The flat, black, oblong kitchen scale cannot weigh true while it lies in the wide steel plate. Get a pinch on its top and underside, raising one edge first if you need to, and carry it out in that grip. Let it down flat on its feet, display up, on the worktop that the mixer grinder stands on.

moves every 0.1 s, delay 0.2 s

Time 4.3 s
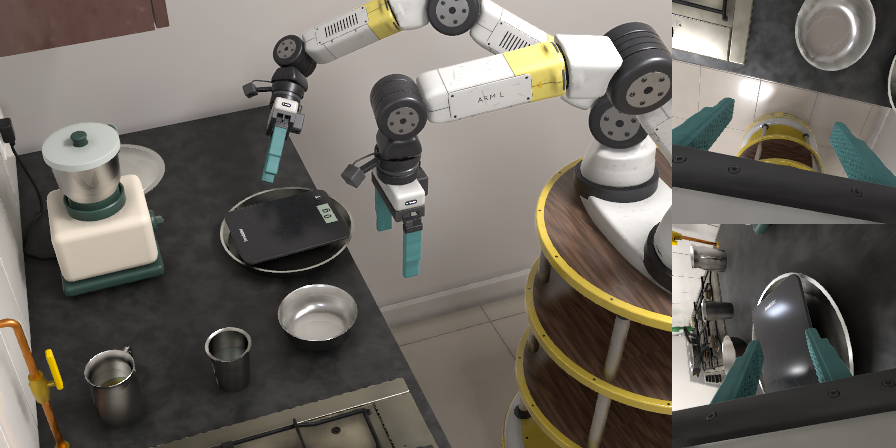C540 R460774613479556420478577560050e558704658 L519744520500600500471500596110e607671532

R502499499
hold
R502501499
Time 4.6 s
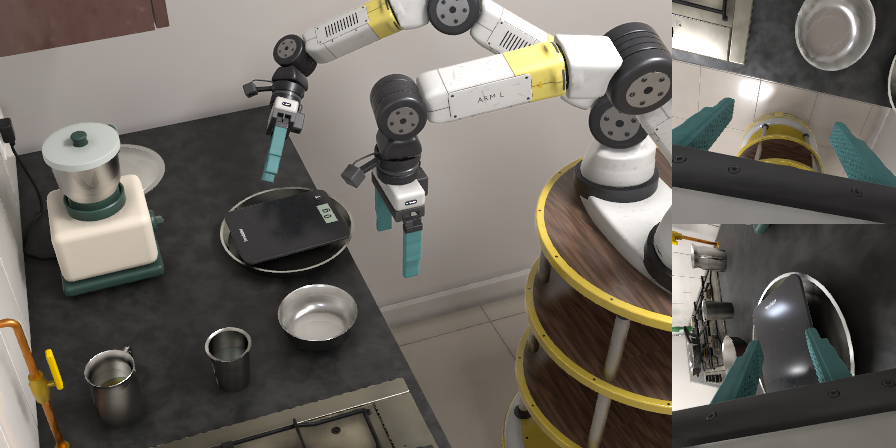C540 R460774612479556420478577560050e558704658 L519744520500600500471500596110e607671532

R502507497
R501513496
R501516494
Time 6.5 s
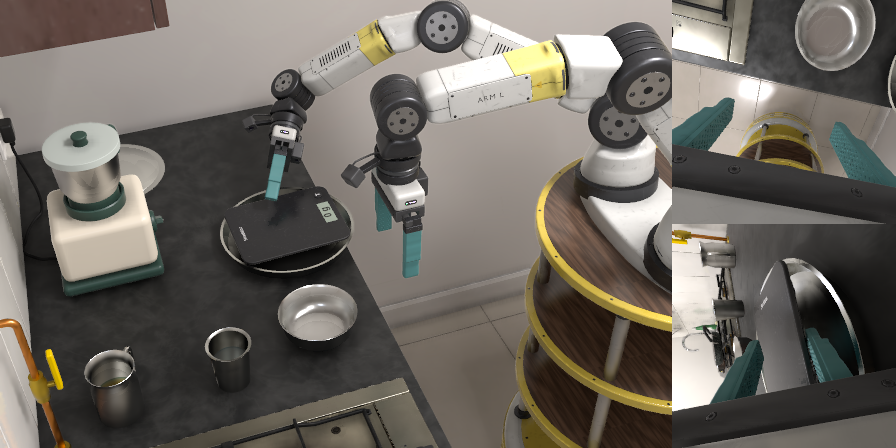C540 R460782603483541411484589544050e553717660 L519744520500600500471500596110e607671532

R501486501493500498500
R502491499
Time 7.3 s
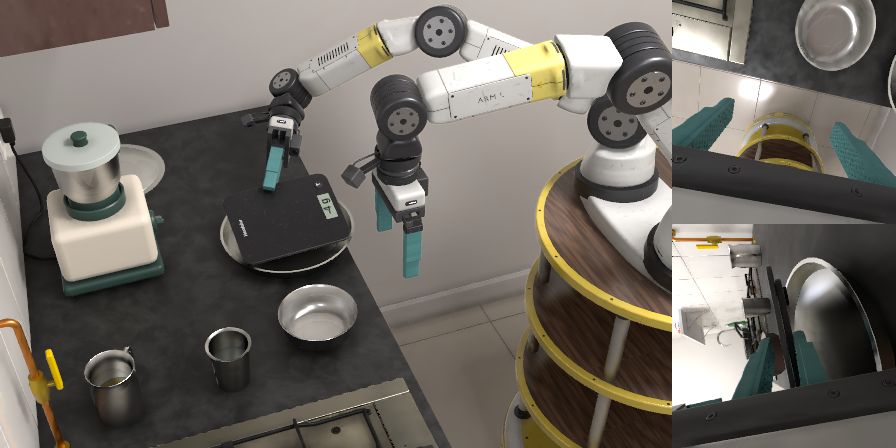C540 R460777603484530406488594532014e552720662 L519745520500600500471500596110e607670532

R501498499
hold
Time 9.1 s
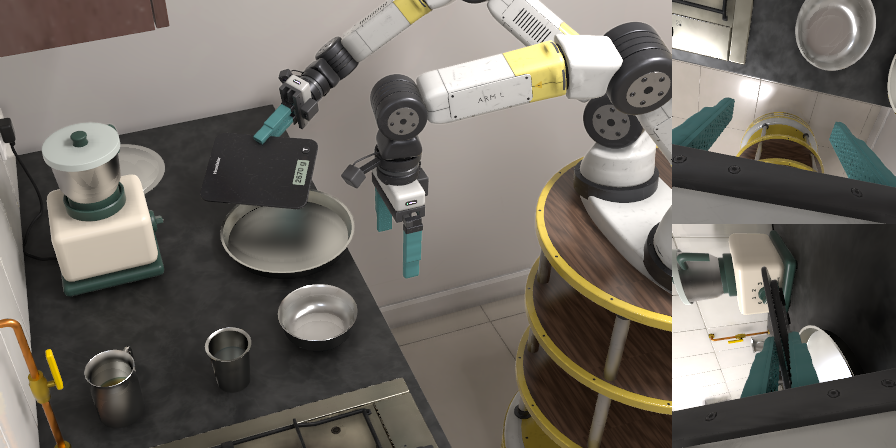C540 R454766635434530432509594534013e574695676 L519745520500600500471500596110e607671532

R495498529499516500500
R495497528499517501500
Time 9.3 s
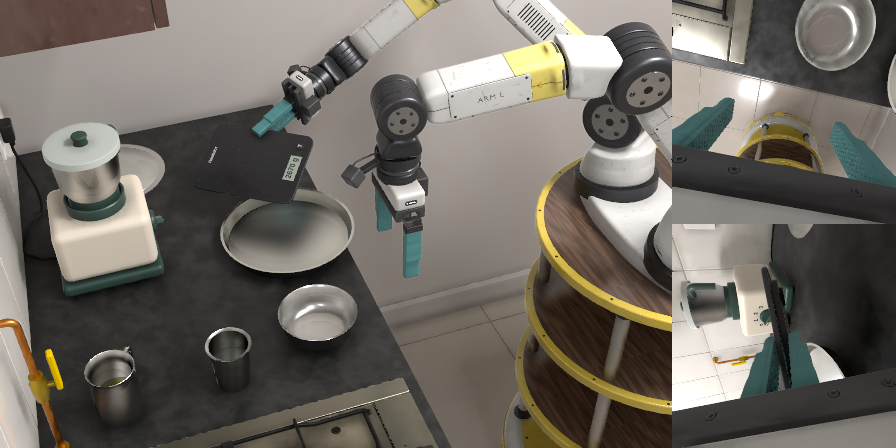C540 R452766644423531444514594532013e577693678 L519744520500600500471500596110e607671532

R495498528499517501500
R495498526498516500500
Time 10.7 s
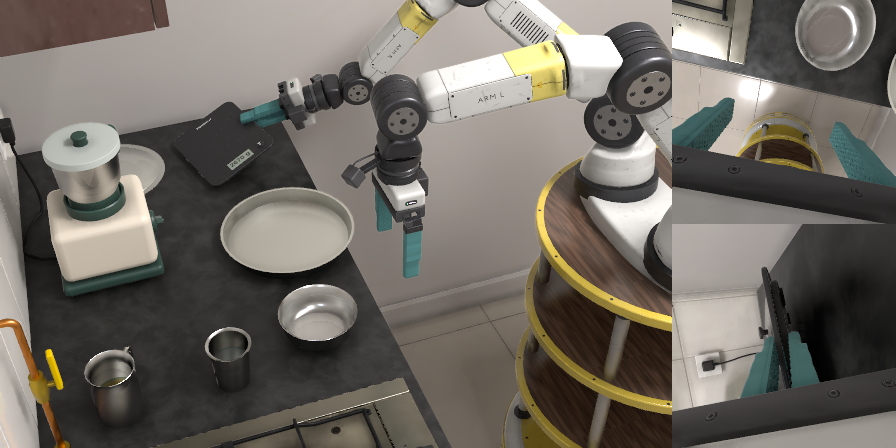C540 R442782676405531495530594519013e570698674 L519744520500600500471500596110e607671532

hold
R501499499500500501536
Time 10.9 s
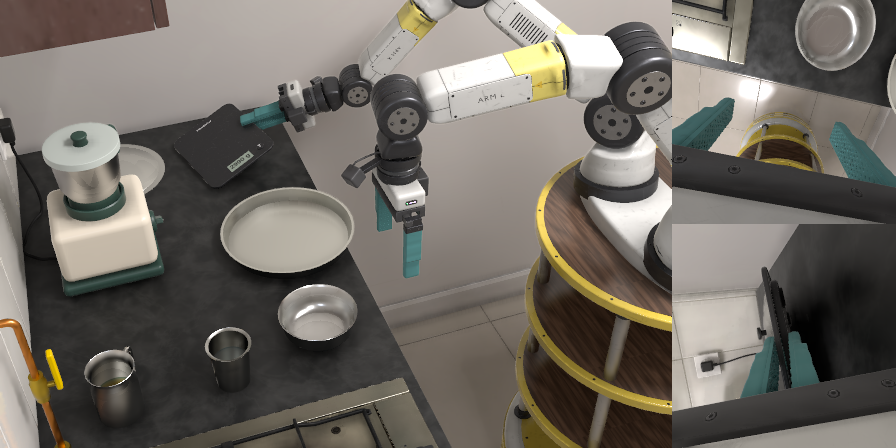C540 R442782676405531495529594519013e569699674 L519744520500600500471500596110e607671532

hold
hold
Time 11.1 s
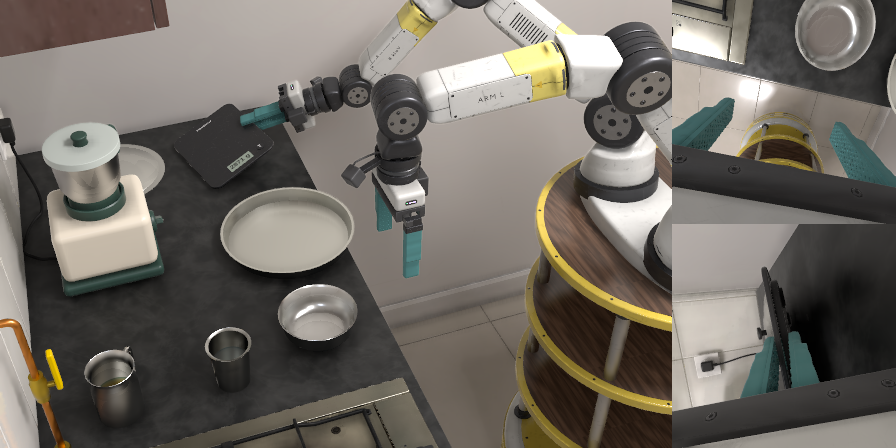C540 R442782676405531495529594519013e569699674 L519744520500600500471500596110e607671532

hold
hold
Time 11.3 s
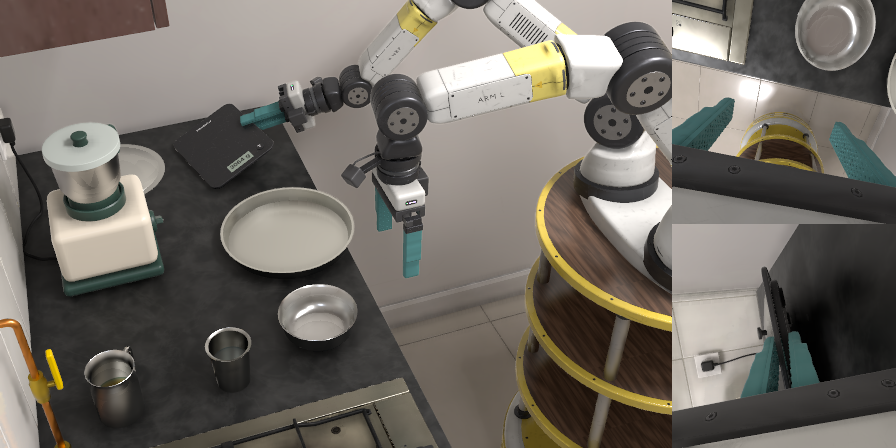C540 R442782676405530495529594518026e569699674 L519744520500600500471500596110e607671532

hold
R502499499500500500500
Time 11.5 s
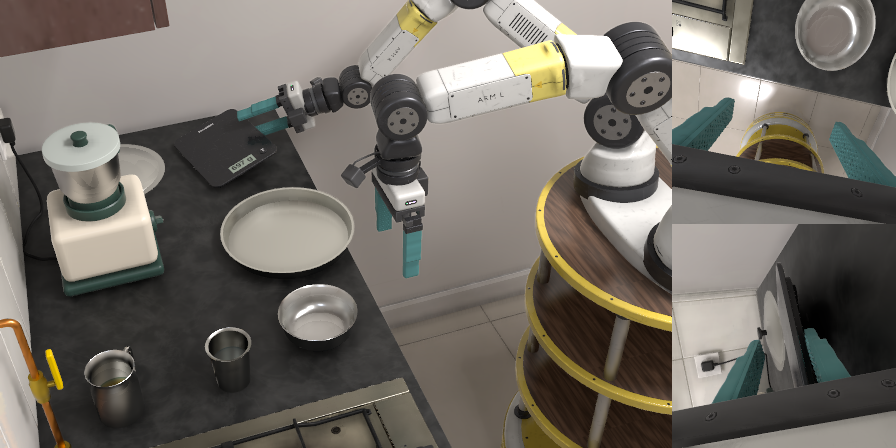C540 R442783676405530495529594519050e569699674 L519744520500600500471500596110e607671532

R501502499502500497500
R501505499504500494500
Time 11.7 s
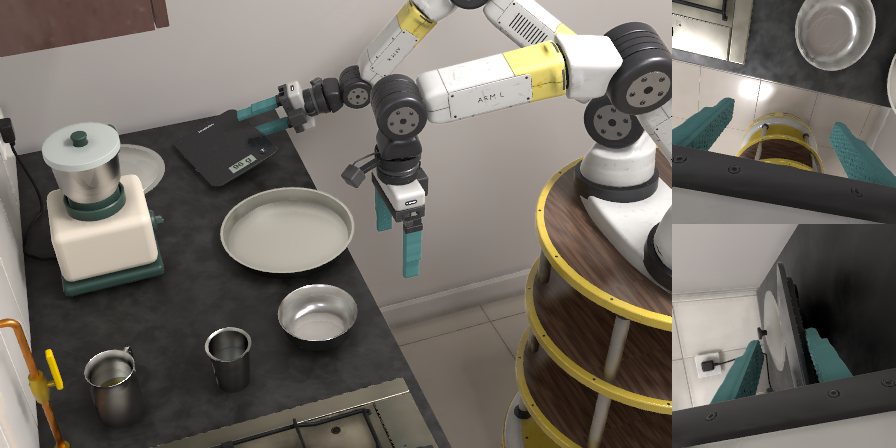C540 R442783676405530495529594519050e569699674 L519744520500600500471500596110e607671532

R502506499505500491500
R503508500506500490500
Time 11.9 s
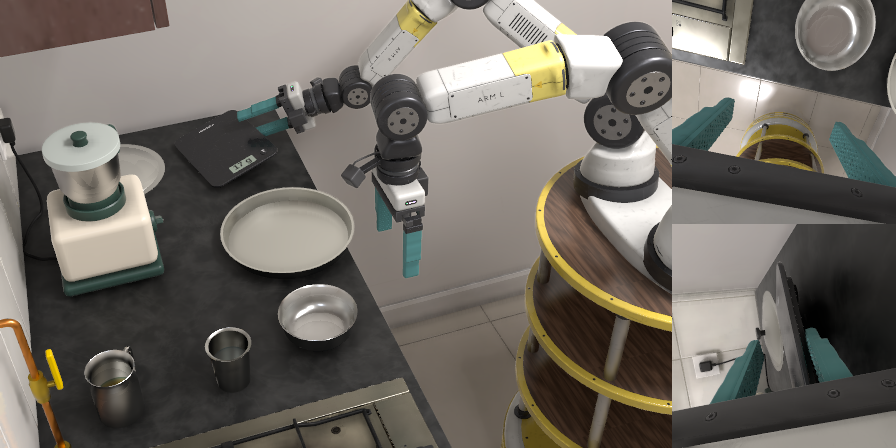C540 R442784676406533495532593521050e569698672 L519744520500600500471500596110e607671532

R504505501506500491500
R505502502505500493500
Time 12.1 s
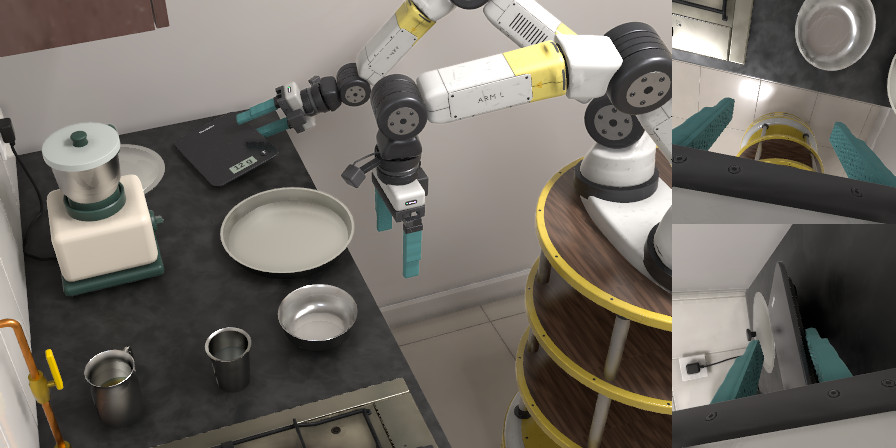C540 R442786676409540497538589524050e568697670 L519744520500600500471500596110e607671532

R507500504503500496500
R509499504
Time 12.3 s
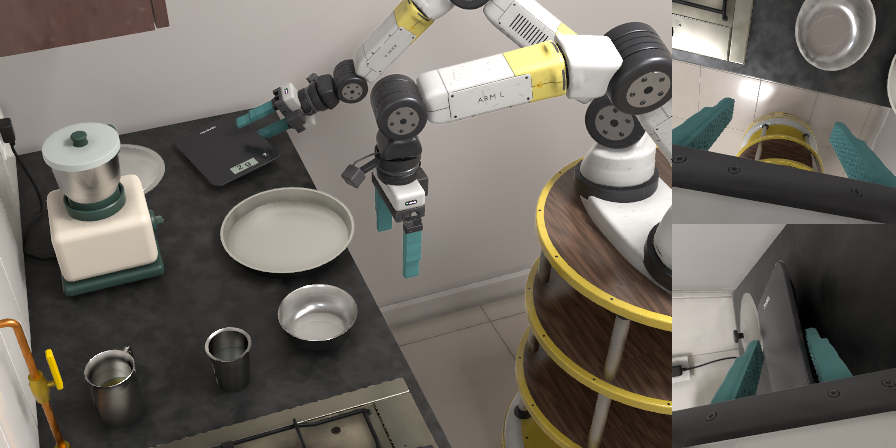C540 R442787676411546499544585528050e568696668 L519744520500600500471500596110e607671532

R511498504
R512496504
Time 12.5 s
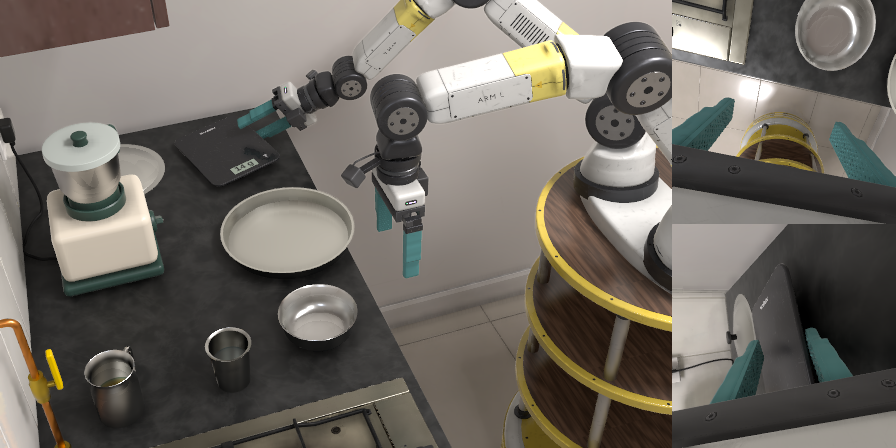C540 R444787677412548500546584530050e569695669 L519744520500600500471500596110e607671532

R517490504
R522482503e518484505
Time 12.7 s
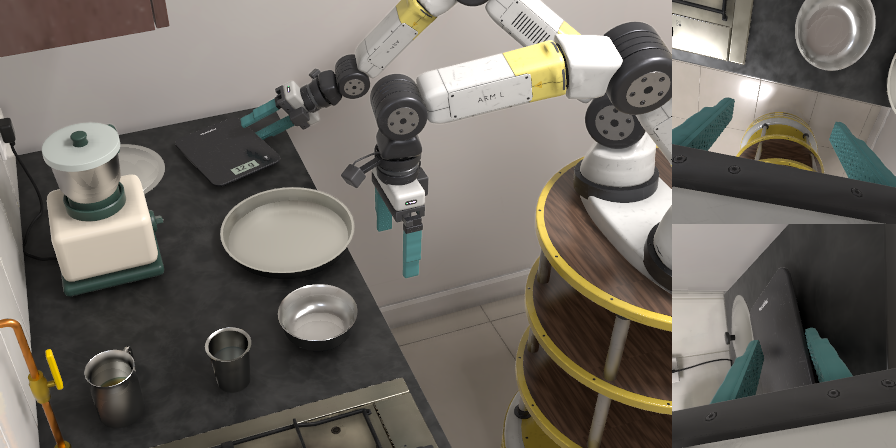C540 R446787678412548500546584530050e570693669 L519744520500600500471500596110e607671532

R528475503
R530471504
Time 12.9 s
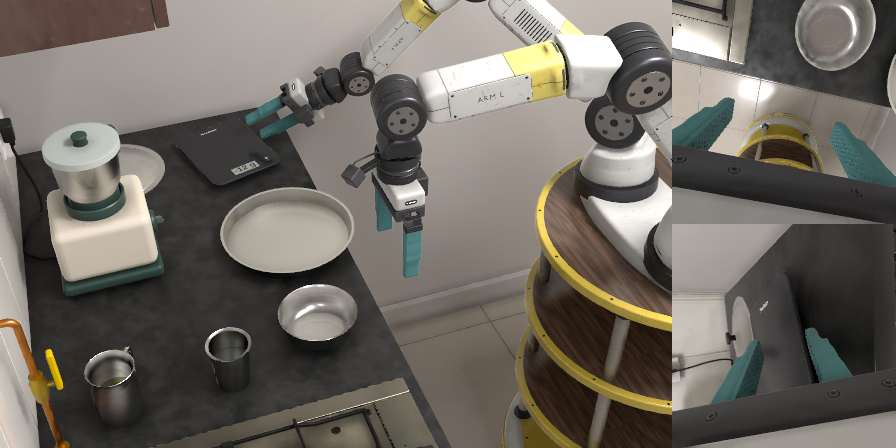C540 R450785679412548500546584530049e575689670 L519744520500600500471500596110e607671532

R524474502
R516481501
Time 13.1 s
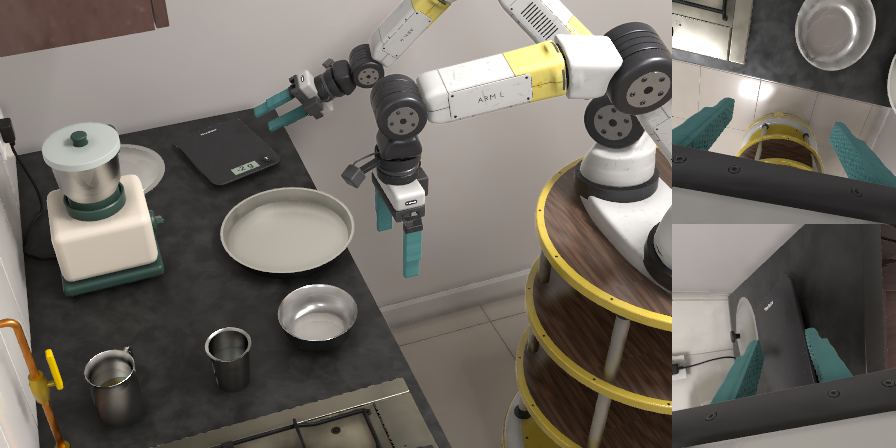C540 R456779680412548500546584530049e581683670 L519744520500600500471500596110e607671532

R508490500
hold
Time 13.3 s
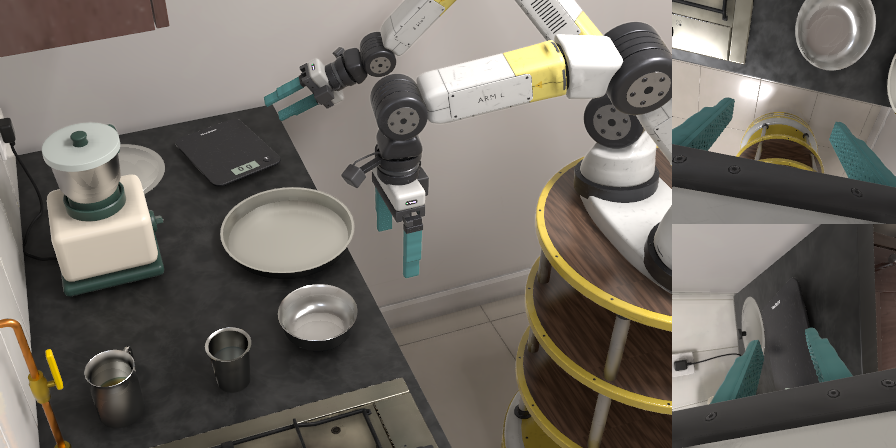C540 R461774681412548500546584530049e585680670 L519744520500600500471500596110e607671532

hold
hold
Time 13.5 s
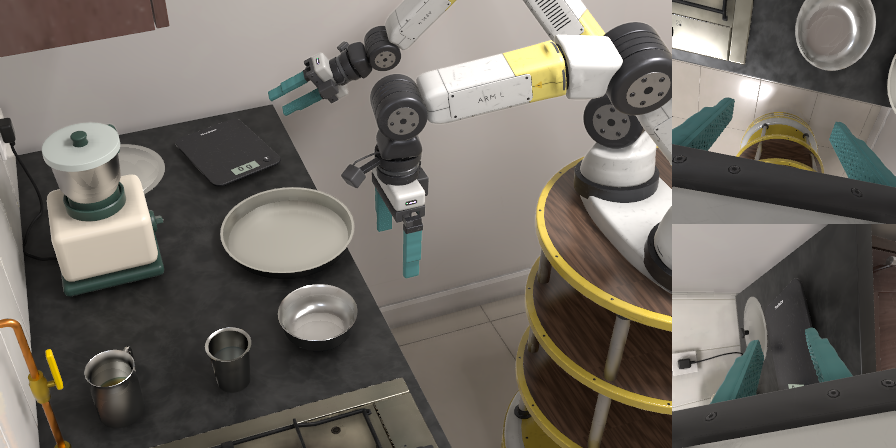C540 R462772681412548500546584530049e585679670 L519744520500600500471500596110e607671532

hold
hold
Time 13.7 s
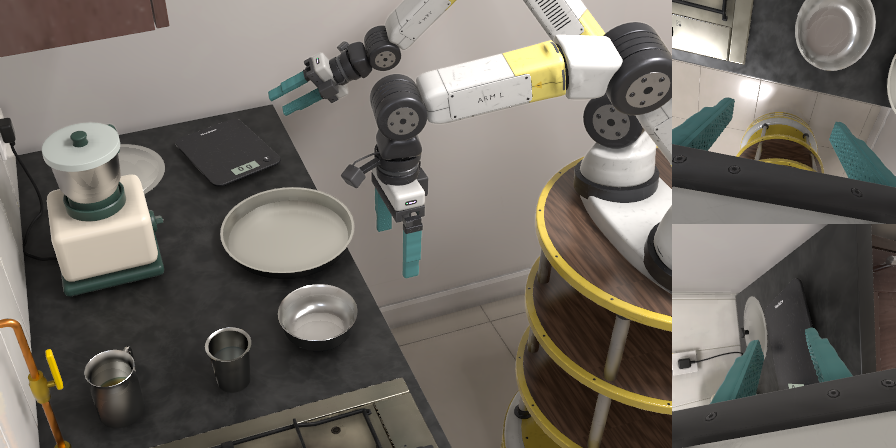C540 R462772681412548500546584530049e585679670 L519744520500600500471500596110e607671532

hold
hold
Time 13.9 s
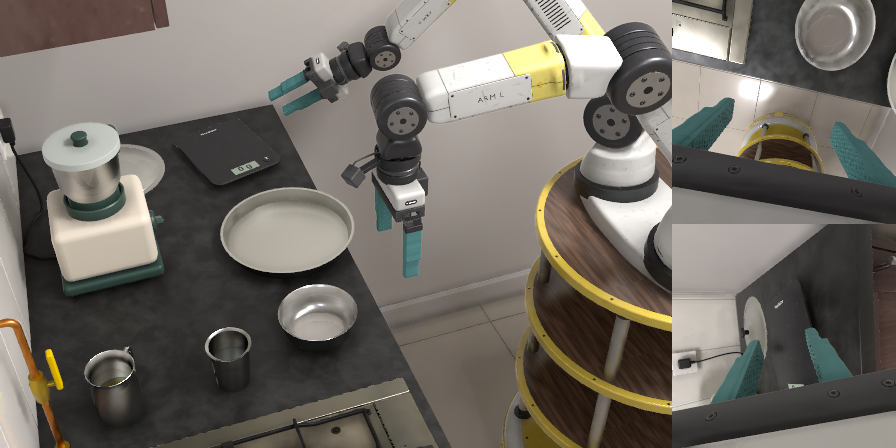C540 R462772681412548500546584530049e585679670 L519744520500600500471500596110e607671532

hold
hold
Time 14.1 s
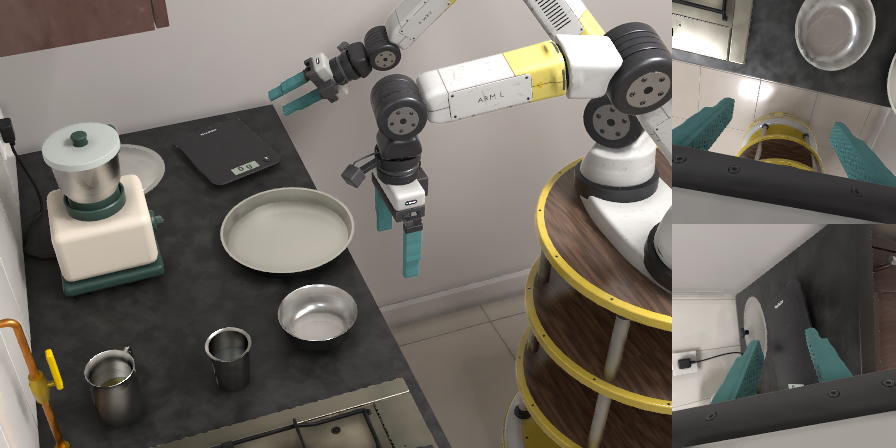C540 R462772681412548500546584530049e585679670 L519744520500600500471500596110e607671532

hold
hold
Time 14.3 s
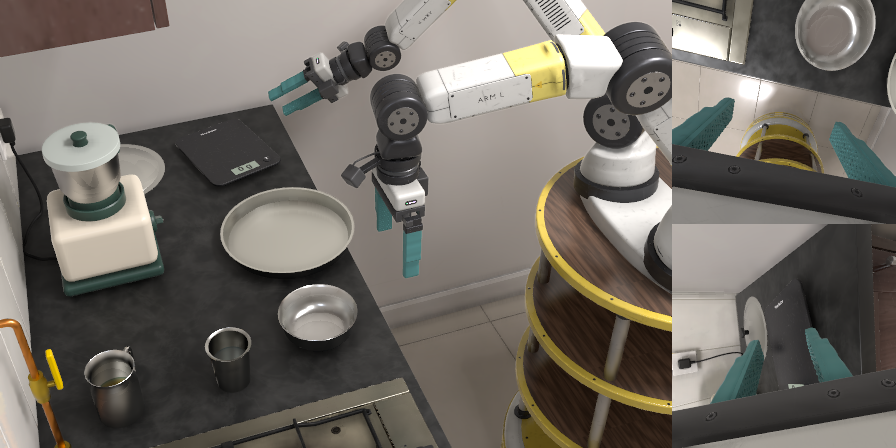C540 R462772681412548500546584530049e585679670 L519744520500600500471500596110e607671532

done
